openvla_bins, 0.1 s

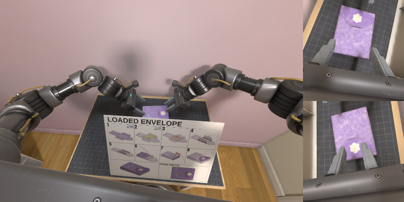R 85 30 711, -64 48 60, -3 -80 60, 32. L -47 30 704, 64 44 62, 3 80 -60, 73. Base. Camera 672, 0 -60 -80

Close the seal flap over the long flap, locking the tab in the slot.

136 125 124 128 127 129 98 117 124 123 128 130 127 179 128 128 128
